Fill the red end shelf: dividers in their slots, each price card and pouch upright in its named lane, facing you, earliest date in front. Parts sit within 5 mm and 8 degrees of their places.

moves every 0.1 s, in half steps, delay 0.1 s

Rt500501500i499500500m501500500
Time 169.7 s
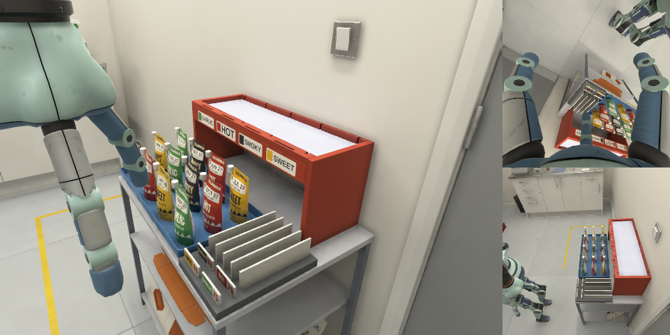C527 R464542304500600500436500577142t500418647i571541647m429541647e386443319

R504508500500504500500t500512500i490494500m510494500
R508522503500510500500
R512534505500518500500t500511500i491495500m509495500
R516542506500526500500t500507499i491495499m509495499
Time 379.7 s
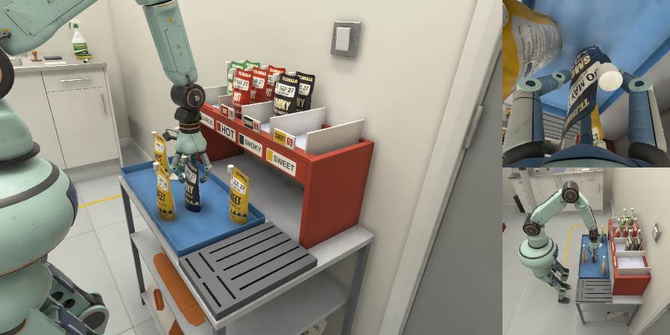C527 R457617466499600500583501556051t500466646i529517647m471517646e434473446

Rt500505500i496497500
Rt500505500i495497500m504498500
Rt500505500i495498500m504498500
Rt500505500i495497500m504498500
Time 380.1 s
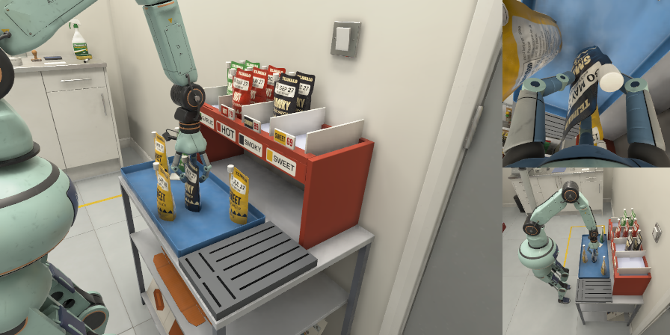C527 R457617466499600500583501556040t500473647i524514647m475515646e434473446

Rt500505500i495497500m504498500
Rt500506500i494497499m504497500
Rt500506500i494496499m505497500
Rt500507499i494496499
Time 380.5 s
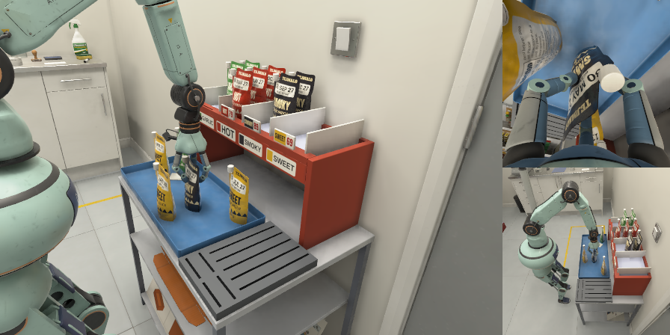C527 R457617466500600500583501556033t500477647i521513648m477513647e434473446

Rt500507499i494496499m506497499
Rt500505499i493496499m506496499
Rt500502499i497498499m507496499
Rt500504498i495497498m504498498
Rt500508497i491495496m508496496
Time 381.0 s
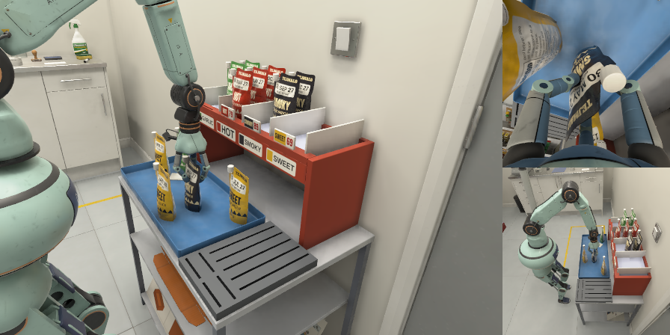C527 R457617466500600500583501556028t500479648i519511648m479512648e434473446

Rt500512495i487492493m511494494
Rt500513495i486491493m513492494
R500500500
R500492500
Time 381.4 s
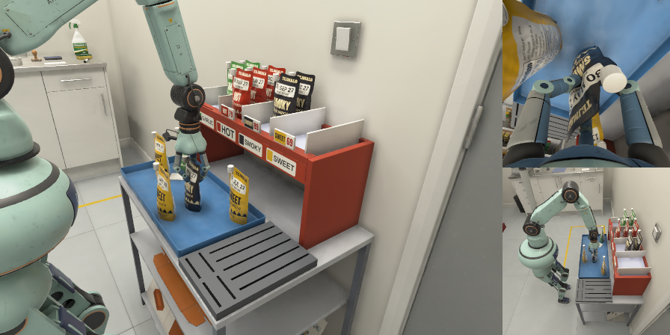C527 R457618466499600500583501556022t500482647i516510646m482510646e434473446

R500476500
R500464500
R500460498
R504456496
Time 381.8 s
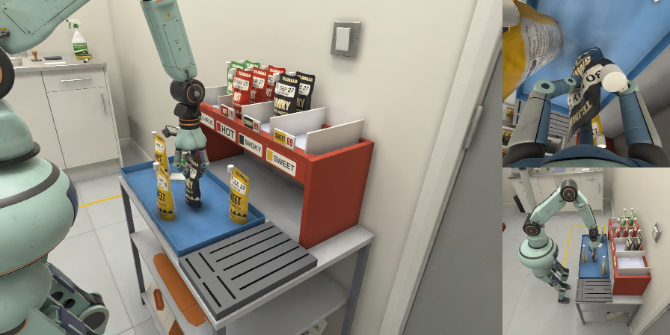C527 R457613466500600500583501556019t500484646i515509646m483509646e433470445

R513452493
R519442488
R528426485
R532414483500500500500
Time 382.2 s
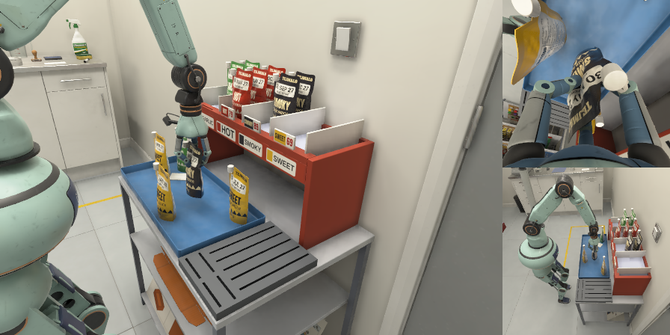C527 R460603465500600500583500556018t500484646i514509646m484509646e429463439

R536406483
R538404486
R542404486
R543406488
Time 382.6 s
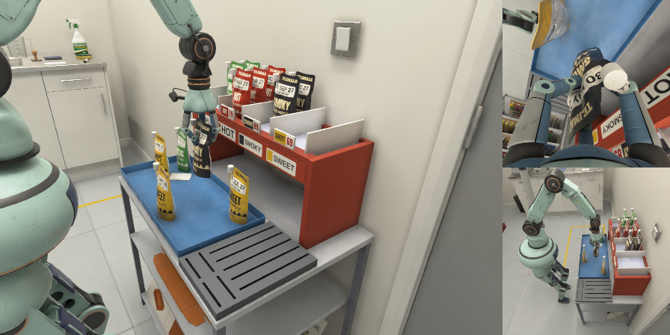C527 R468583461500600500583500556018t500484646i514509646m484509646e422453430

R545406488
R547408493
R551412497
R556414502500498500500
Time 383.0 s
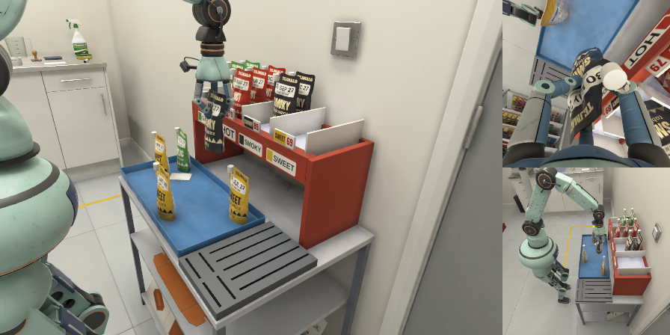C527 R478562459500600500583500556018t500484646i514509646m484509646e418447423

R562416508
R567424517
R574436525
R579452534
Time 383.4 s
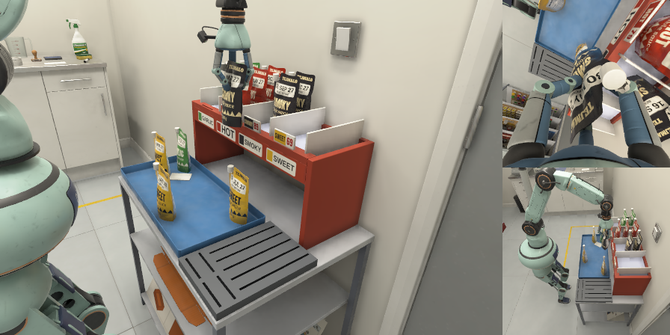C527 R491544461499600500583500556018t500484646i514509646m484509646e420448423

R578474542
R574500545500498498500
R562528542
R545548533
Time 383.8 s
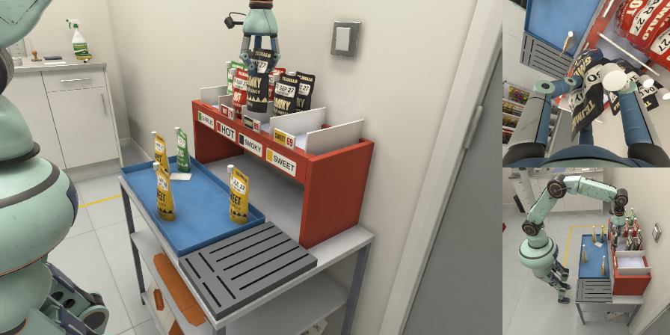C527 R508538470499600500582501557018t500484646i514508646m484509646e433460429

R528560523
R515556514
R506542505
R502524500
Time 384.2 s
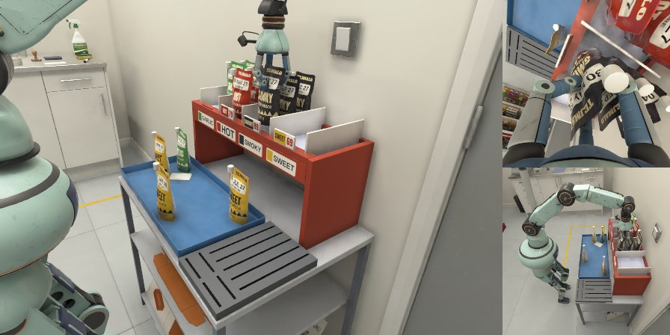C527 R515551475500600500582500557018t500484646i514508646m484509646e440471434

R500508500
hold
hold
hold
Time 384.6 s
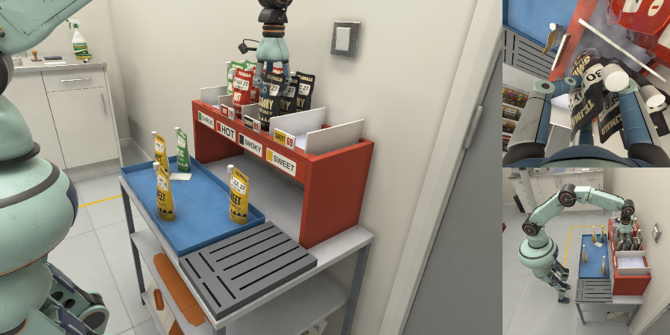C527 R515554475500600500582500557018t500484646i514508646m484509646e441471434

hold
hold
hold
R498500500
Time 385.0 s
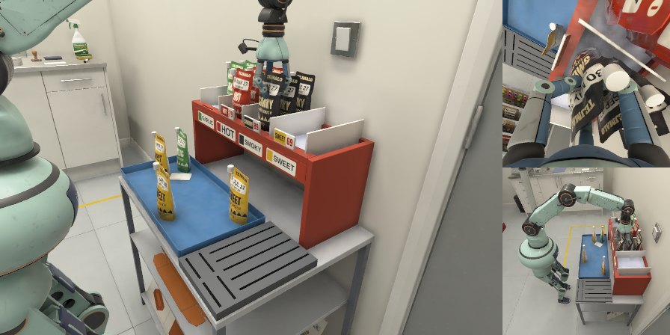C527 R515554475500600500582500557018t500484646i514508646m484509646e441471434

R496502500
R496502500
R496504500
R498510500
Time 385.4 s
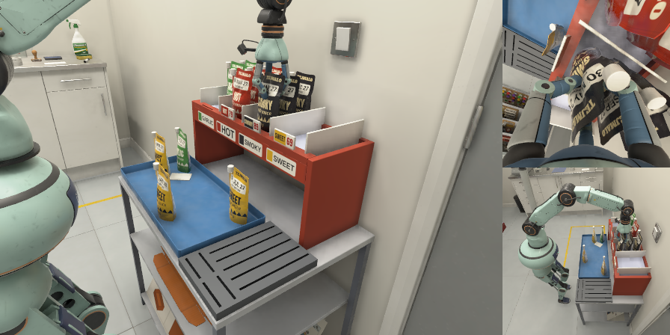C527 R515555475500600500582500557018t500484646i514508646m484509646e441471434

R500514500
R500508500
hold
hold
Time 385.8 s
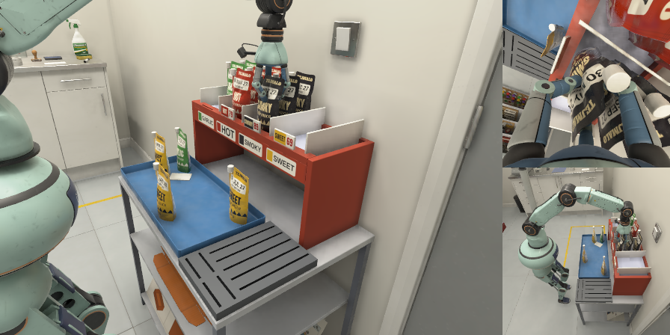C527 R514557475500600500582500557017t500484646i513508646m484509646e441471434

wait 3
R500502500t500506497i494496496m507496496
Rt500496499i503502499m498501499
Rt500485500i513507501m489507501
Rt500484500i515509501m488508501
Rt500485500i515508501m488508501
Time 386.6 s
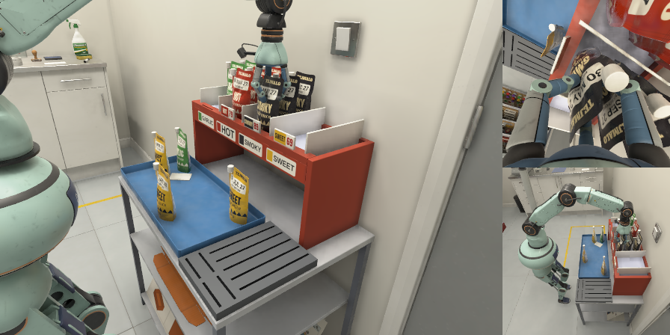C527 R514557475500600500582500557027t500478646i517510645m480511646e441471434

Rt500493500i508504500m494504500
Rt500498500i503501500m498501500
hold
hold
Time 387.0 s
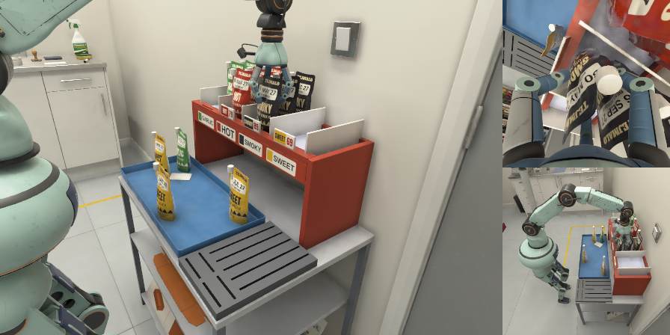C527 R514557475500600500582500557053t500465646i530517646m470517647e441472434

hold
hold
hold
hold
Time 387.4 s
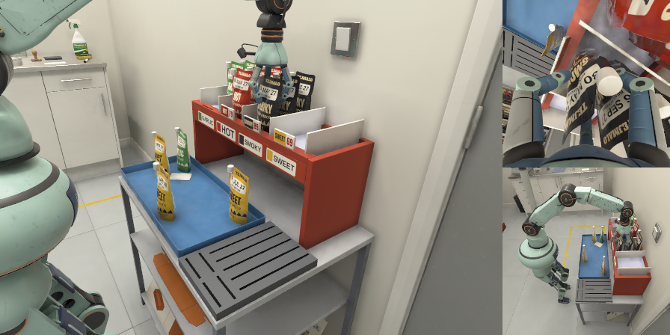C527 R514557475500600500582500557052t500466646i530517646m470517647e441472434

R500498500
R500484500
R500466500
R500454500
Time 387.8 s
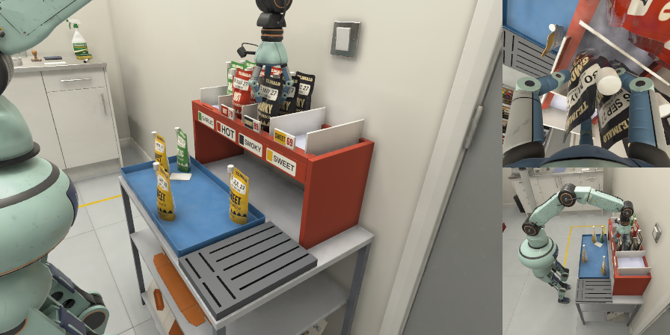C527 R515556475500600500582500557052t500466646i530517646m470517647e441471434

R500450500
R500448500
R498448500
R494448499
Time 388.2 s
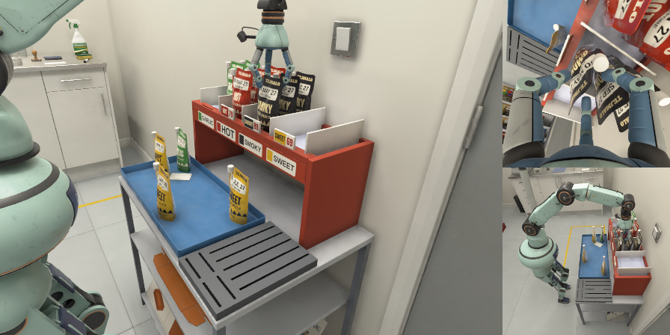C527 R515545475500600500582500557052t500466646i530517646m470517647e439469433

R484450496
R459466488
R432486479
R412508473
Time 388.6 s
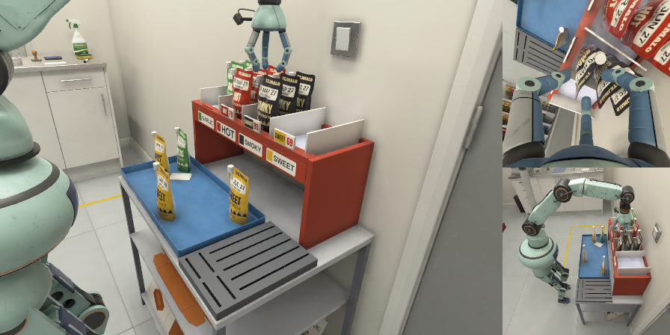C527 R510535474500600500582500557052t500466646i530517646m470517647e435463431

R408528473
R408544473500500502500
R412554473
R418560476
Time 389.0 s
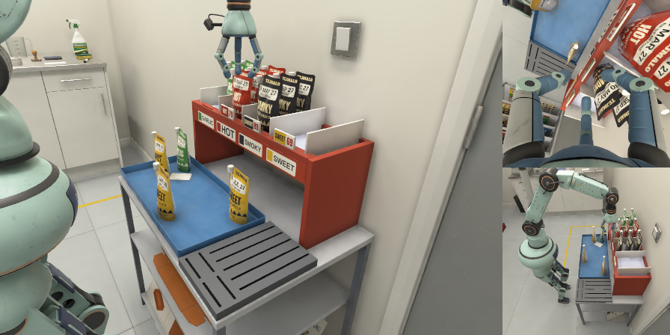C527 R490540468500600500582499557052t500466646i530517646m470517647e420449425

R420566478
R424570478
R426574481
R428576481
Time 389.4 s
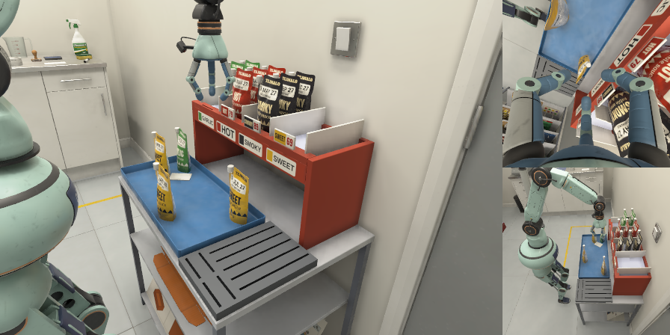C527 R473555463500600500582500557052t500466646i530517646m471517647e412444422

R432578481
R434580481
R435580482
R433584483
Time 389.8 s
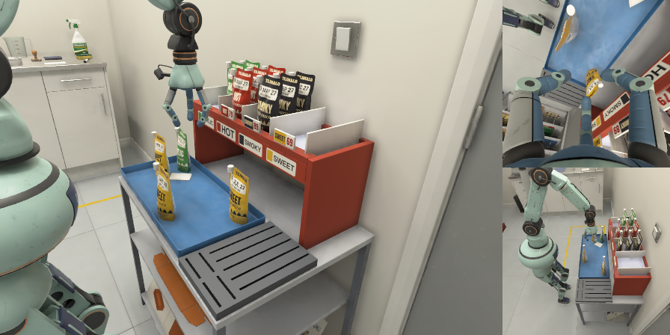C527 R457572458500600500582500557052t500466646i530517646m470517647e411444424

R437582484
R445574487
R455564490
R471546491
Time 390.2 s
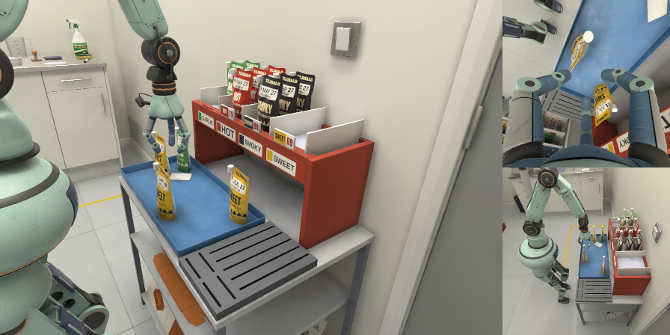C527 R444590455500600500582500557052t500466646i530517646m470517647e415448430

R484528494
hold
R498504500
hold
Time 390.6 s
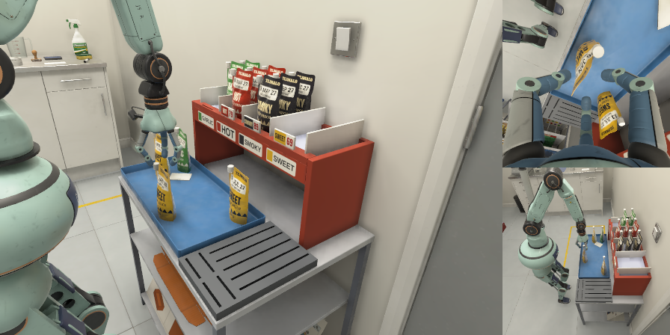C527 R439597454500600500582500557052t500466646i530517646m470517647e418452434

hold
hold
R500514502500498500500
R500532502500496500500
R502546502
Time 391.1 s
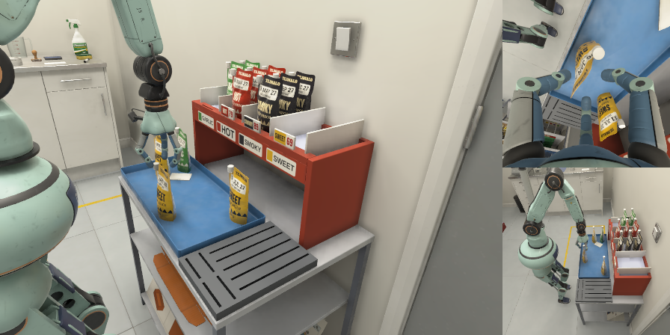C527 R439599454500600500581500558052t500466646i530517646m470517647e419453435

R502554500
R500558500
R500556500
R500546500
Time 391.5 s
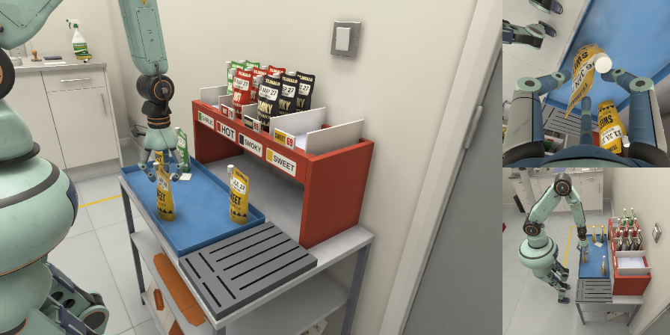C527 R439611454499600500581501559052t500466646i530517646m470517647e426462441

R500534500
R500518500502500500500
hold
hold
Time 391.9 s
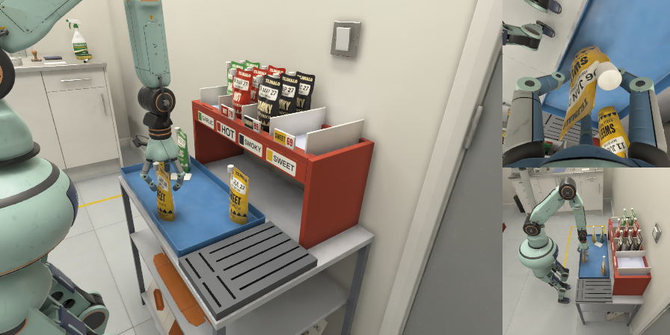C527 R439617454499600501581500559052t500466646i530517646m470517647e431468445

hold
Rt500505500i496498500m504498500
hold
Rm504497500
Rt500504500i496498500m504497500
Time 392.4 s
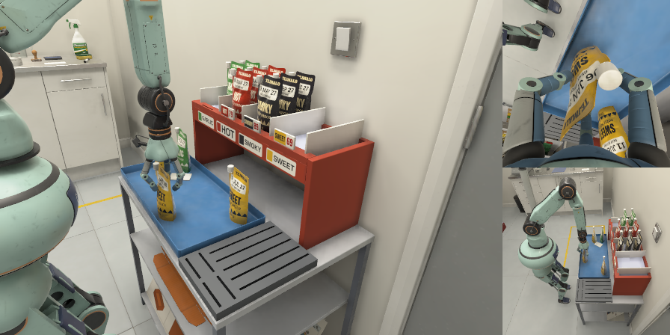C527 R439617454500600501581500559047t500469646i528516646m473516647e431468445

Rt500504500m504497500
Rt500504500i496498500m504498500
Rt500505500i496498500m505498500
Rt500505500m505497500
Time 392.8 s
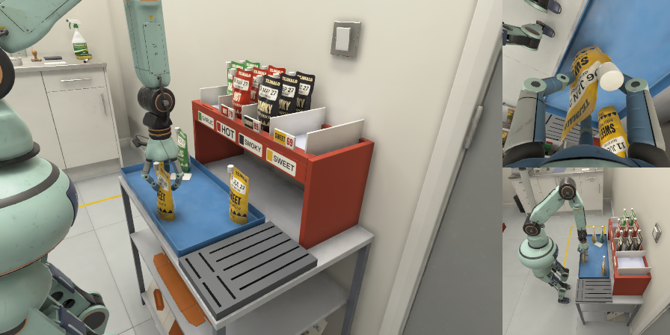C527 R439617454500600501581500559039t500473647i524514646m476513647e431468445

Rt500505500i496498500m505497500
Rt500506500i496498500m506497499
Rt500506499i495497500m507496499
Rt500507499m507496499
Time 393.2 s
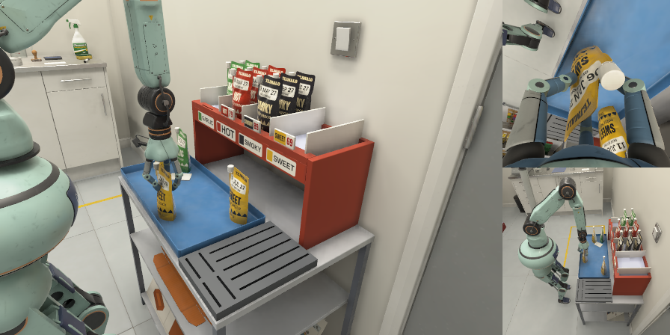C527 R439617454500600501581500559033t500476647i522513647m479512648e431468445

Rt500507499i494496499m503499499
Rt500502499i494496499
Ri493496499
hold
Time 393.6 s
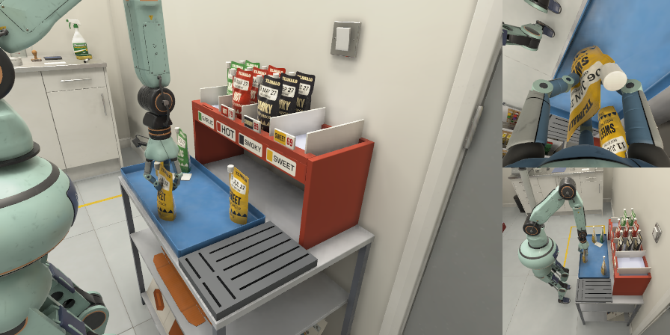C527 R439617454500600501581500559029t500479648i520512648m479512648e431468445

Ri493496499
Ri493496499
Ri493496499
Rt500506498i493496497m507496498
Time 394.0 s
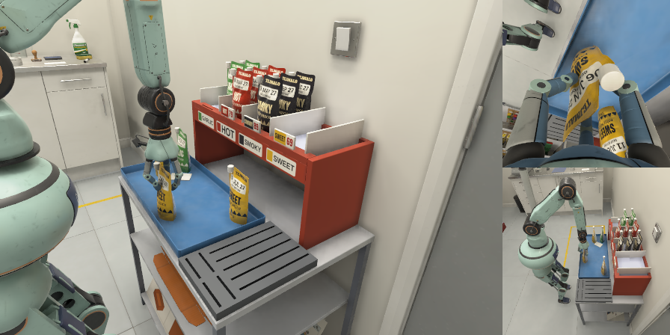C527 R439617454500600501581500559028t500477648i517510648m479512648e431468445

Rt500510496i490494494m511493495
Rt500513495i486492492m515491493
R500492500
R500478500
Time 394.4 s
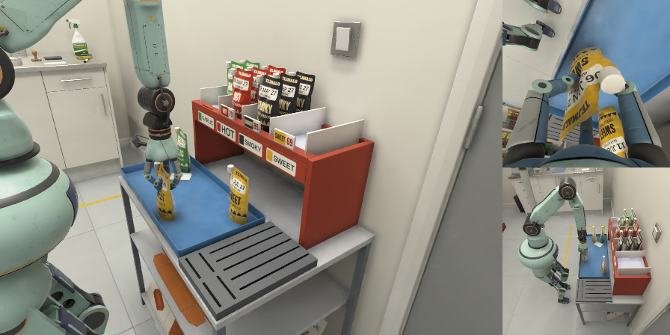C527 R439617454500600501581500559020t500480647i514508647m484509646e431468445

R500466498
R500462498
R506460497
R517460492i489493494
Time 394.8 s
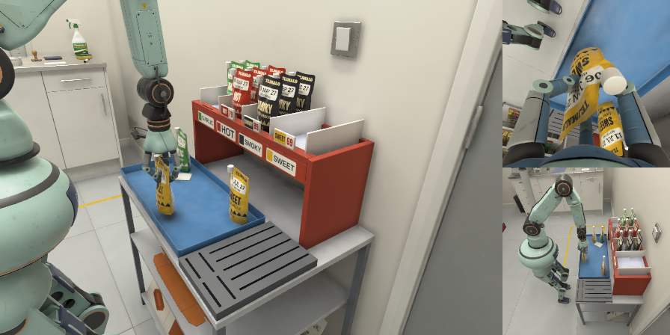C527 R439610454499600501581500559018t500481647i513508647m485509646e428463441

R532454483
R545442476
R555430473
R561426472
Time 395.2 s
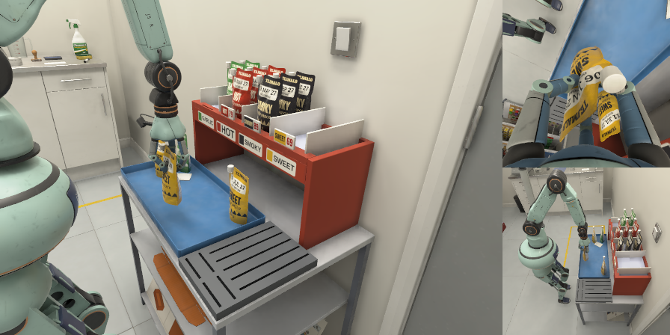C527 R447599450499600501581500559018t500481647i512508646m485509646e424455433

R563422472
R565422474
R567422474
R567426474500500498500
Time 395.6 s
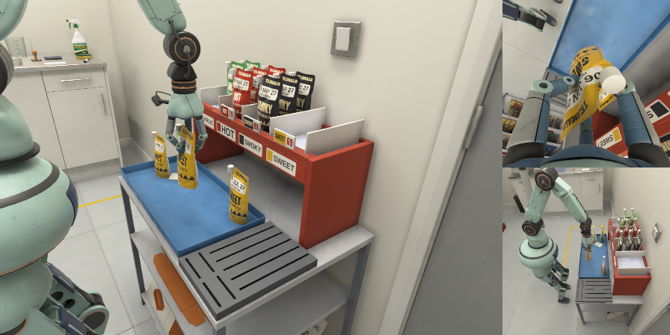C527 R462582444499600501581500559017t500481647i512507646m485509646e419448422

R569424477500500496500
R568426479502500496500
R572426481503500494500
R574428483503500492500
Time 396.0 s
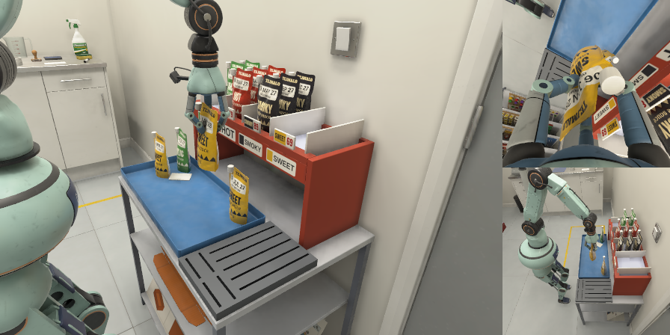C527 R477566439501600503581497559017t500481647i512507646m485509646e416444415

R574430485503500492500
R578430486505502492500
R579434490505502492500
R581438496505500492500
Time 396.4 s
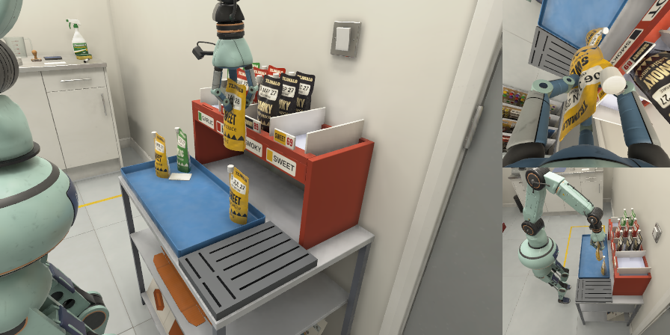C527 R494550436507600506581491558017t500481647i512507646m485509646e417444412

R584444504505500492500
R589448511505500492500
R593456517505500492500
R594464523505502490500
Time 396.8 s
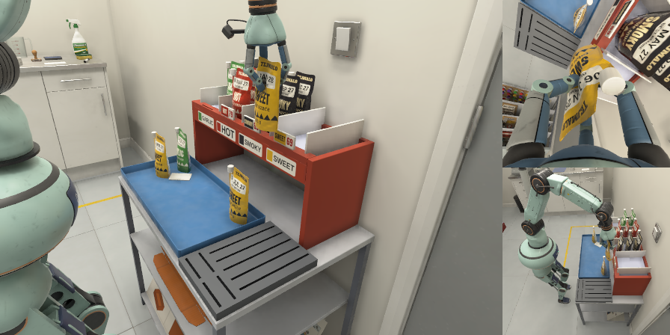C527 R514538437512599510580485557017t500481647i512507646m485508646e424448412

R593476531505502490500
R590486541505500492500
R592500547505500492500
R587512551505500492500
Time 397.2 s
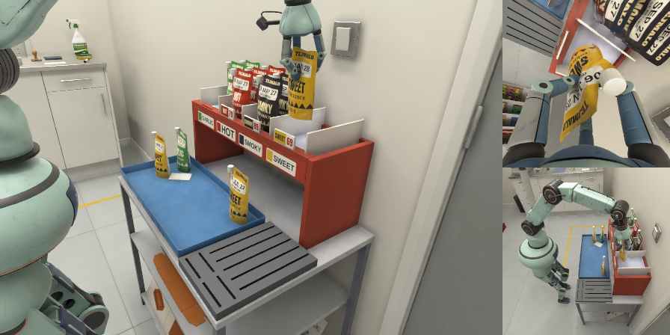C527 R534534445516598513580479556017t500481646i513507646m485508646e438460415

R581528552505500492500
R573542553505500492500
R560554548
R543562534503502494500
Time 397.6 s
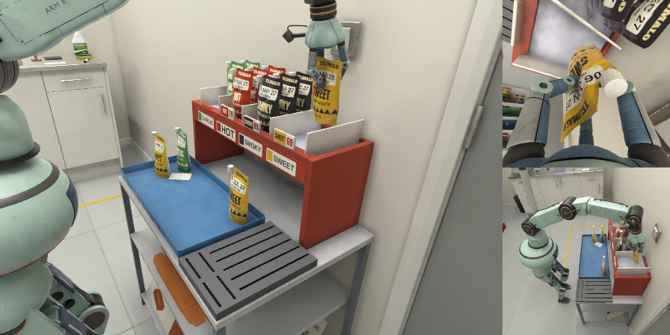C527 R551542457520597516579475556017t500481646i513507646m485508646e453482421

R526556521
R509536509
R502522502
hold
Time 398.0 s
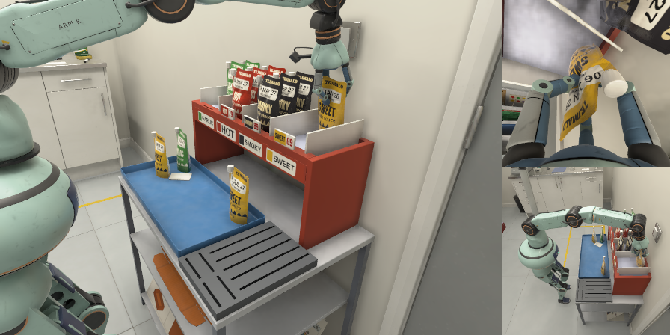C527 R555553461522596516579473555017t500481647i512507646m485508646e459495424

R500500500
hold
hold
hold
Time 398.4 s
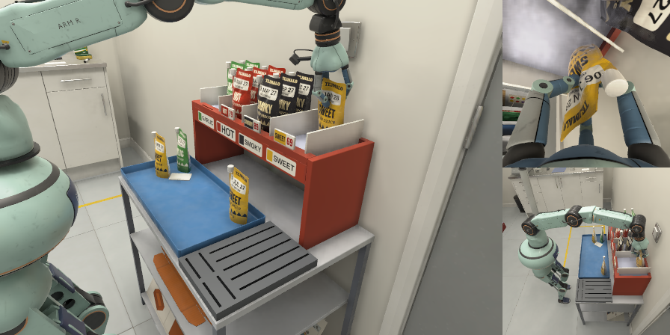C527 R556554461522596516579472555017t500481646i512507646m485508646e459495424

hold
hold
R502498498500492500500
R504500498500484500500
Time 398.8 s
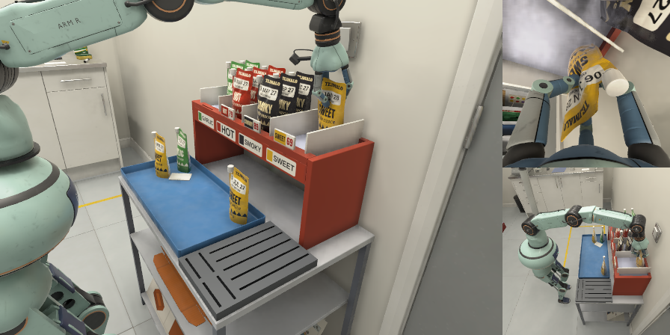C527 R556554461522596516579472555017t500481646i512507646m485508646e459495424

R504502498500486500500
R502502500500492500500
R502504500
R500508500
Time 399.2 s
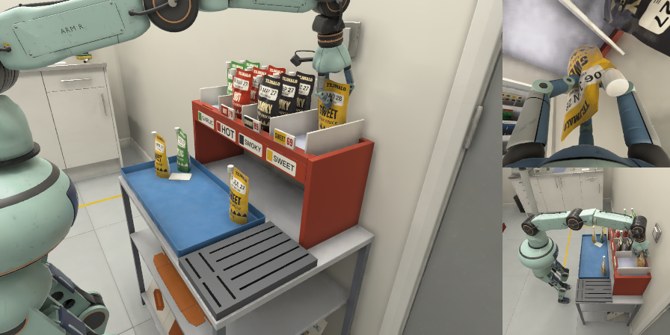C527 R556555461521596518573472562017t500481646i512507646m485508646e460499424

R500506500
hold
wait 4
Rt500506497i493496495m507496496
Rt500496499i503502498m497501499
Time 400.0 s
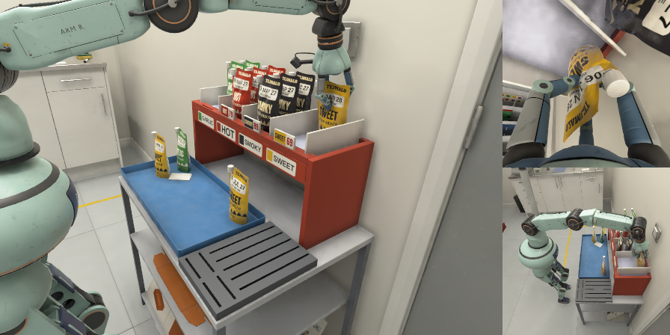C527 R556556461521596518574472562017t500482646i512507646m485509646e460499424

Rt500487500i514508500m488506500
Rt500485501i516509501m486507501
R500502500t500487500i516509501m487507501
Rt500494500i510505500m493504501
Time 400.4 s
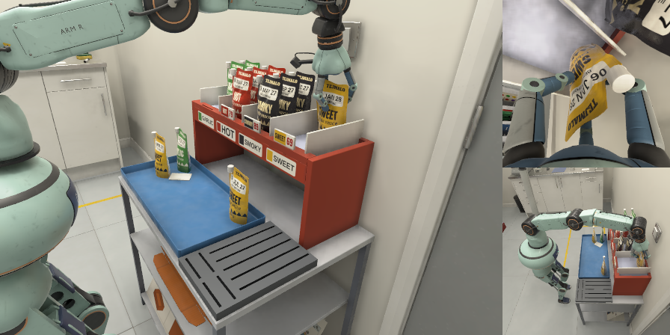C527 R556556461521596518574472562043t500469647i524515646m475514646e460499424

R500500500i506503500
Rt500501500
Ri502499500
Ri502498500
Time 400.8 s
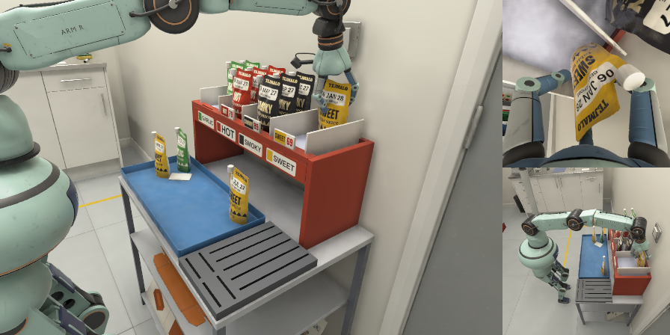C527 R557556461520596518574473562054t500466646i531520646m470517647e461500424

Ri501497500
Ri501496500
hold
Ri501496500
Ri501496500
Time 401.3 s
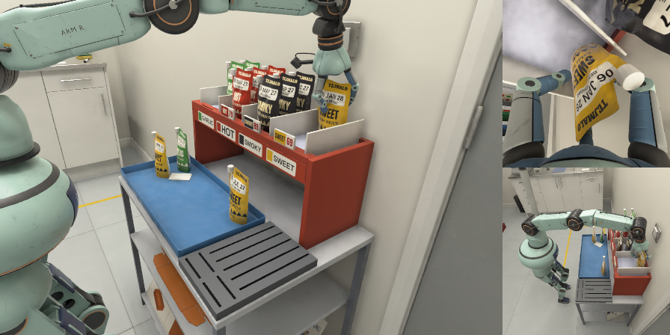C527 R557556461520596518574473562053t500466646i530519646m470517647e461500424

R504488504502498496500
R509472507505498494500i500496500
R509458507505500492500
R508452505505500490500
